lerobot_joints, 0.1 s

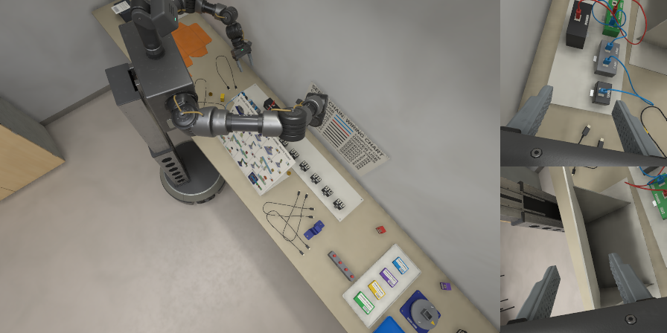R joints 105 34 -133 78 -68 59 36, 482 -305 1146, -52 39 -76, 85 15 -50, 60. L joints 55 45 -69 96 -56 -4 52, 530 191 1003, 15 -57 -81, -97 -25 0, 72. Torso joints 929. Base. Camera 32 -768 2284, 19 27 -94, 91 -41 6
{"right_j1.pos": 105.4, "right_j2.pos": 33.7, "right_j3.pos": -133.1, "right_j4.pos": 78.4, "right_j5.pos": -67.9, "right_j6.pos": 59.0, "right_j7.pos": 36.5, "right_grip.pos": 54, "left_j1.pos": 54.7, "left_j2.pos": 44.9, "left_j3.pos": -69.3, "left_j4.pos": 95.6, "left_j5.pos": -55.8, "left_j6.pos": -3.8, "left_j7.pos": 52.0, "left_grip.pos": 65, "t1.pos": 929.5, "forward.pos": 0.0, "left.pos": 0.0, "turn_left.pos": 0.0}

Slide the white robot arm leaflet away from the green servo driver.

{"right_j1.pos": 103.5, "right_j2.pos": 35.5, "right_j3.pos": -130.2, "right_j4.pos": 81.6, "right_j5.pos": -66.6, "right_j6.pos": 55.5, "right_j7.pos": 39.6, "right_grip.pos": 31, "left_j1.pos": 54.7, "left_j2.pos": 44.9, "left_j3.pos": -69.3, "left_j4.pos": 95.6, "left_j5.pos": -55.9, "left_j6.pos": -3.9, "left_j7.pos": 52.1, "left_grip.pos": 65, "t1.pos": 929.4, "forward.pos": 0.0, "left.pos": 0.0, "turn_left.pos": 0.0}
